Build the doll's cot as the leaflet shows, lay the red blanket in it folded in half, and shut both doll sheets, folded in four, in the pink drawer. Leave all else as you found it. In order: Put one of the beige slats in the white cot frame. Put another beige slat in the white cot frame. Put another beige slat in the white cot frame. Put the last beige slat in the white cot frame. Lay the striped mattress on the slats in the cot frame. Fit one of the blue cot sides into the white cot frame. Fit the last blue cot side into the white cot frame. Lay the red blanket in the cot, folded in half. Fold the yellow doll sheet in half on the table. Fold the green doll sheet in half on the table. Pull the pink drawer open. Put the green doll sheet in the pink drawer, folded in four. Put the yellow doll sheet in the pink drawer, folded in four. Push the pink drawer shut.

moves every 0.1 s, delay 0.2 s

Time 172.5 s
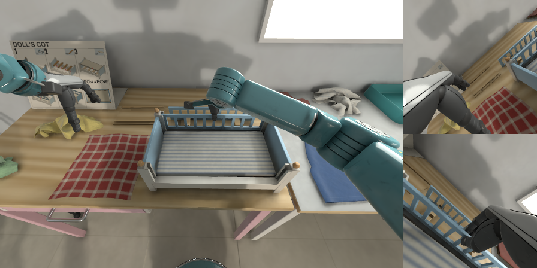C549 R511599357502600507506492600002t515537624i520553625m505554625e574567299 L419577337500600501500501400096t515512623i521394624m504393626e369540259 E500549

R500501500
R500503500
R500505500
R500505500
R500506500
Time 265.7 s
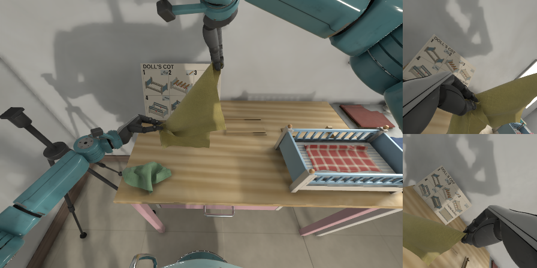C549 R509549352520598500501500600000t516541625i521551626m506546625e567524305 L463605350600509499499499400000t512458624i521452625m503450628e394598257 E500549

R501500500500500500500
hold
hold
hold
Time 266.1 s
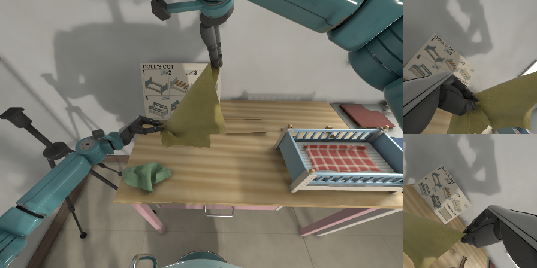C549 R509549352521598500501500600000t516541625i521551626m506546625e565522304 L463605349600509499500499400000t512458624i521452625m503450628e395599257 E500549

hold
hold
hold
hold
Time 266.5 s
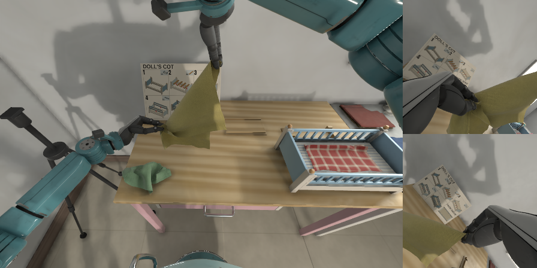C549 R509549352521598500501500600000t516541625i521551626m506546625e565522304 L463605350600509499499499400000t512458624i521452625m503450628e395599257 E500549

hold
hold
hold
hold
